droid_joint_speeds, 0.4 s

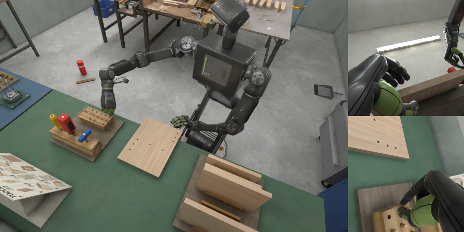R joints 44 54 -28 79 80 -71 -56, 563 -385 909, 22 -15 -96, 54 84 0, 0, tips 15 38 124, 17 56 126, 6 45 64, -10 42 57, -22 41 52. L joints 22 5 -104 62 -111 -94 128, 331 -102 794, 92 -40 4, 7 6 -100, 42, tips 15 -18 124, 20 -76 125, 4 -76 125, -12 -76 122, -27 -78 109. Torso joints 407. Base. Camera 951 303 1778, -54 -35 -77, -60 80 6

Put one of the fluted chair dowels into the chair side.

[-0.07, -0.17, -0.15, 0.53, -0.36, 0.08, 0.65, 1.00, 0.000, -0.014, 0.005, -0.003, 0.014, 0.006, 0.000, -0.002, 0.006, 0.000, 0.001, 0.001, 0.002, -0.003, 0.005, 0.00, 0.00, 0.00, 0.00, 0.00, 0.00, 0.00, 0.56, 0.000, 0.000, 0.000, 0.000, 0.000, 0.000, 0.000, 0.000, 0.000, 0.000, 0.000, 0.000, 0.000, 0.000, 0.000, 0.000, 0.000, 0.000, 0.000]
